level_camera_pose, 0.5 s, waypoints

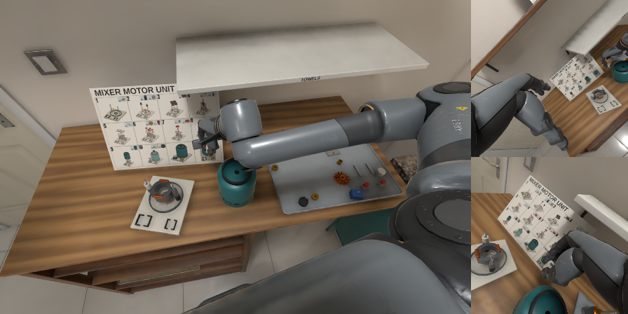R -77 473 380, -14 99 -4, -44 -3 90, 8, tips 17 34 123, 24 57 125, 6 59 124, -13 42 56. L -423 104 136, -1 100 0, -1 0 -100, 96, tips 17 13 122, 29 -106 123, 6 -107 125, -18 -107 121. Base. Head -20 54. Camera 1590, 0 80 59, 100 0 0
R481618345486599496456497590008t500500500i500500500m500500500r500500500 L394526284499600500499500400096t500500500i500500500m500500500r500500500 B500500500 E500500

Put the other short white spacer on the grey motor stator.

R455624332487599492429496570000t502519493i499490496m500490495
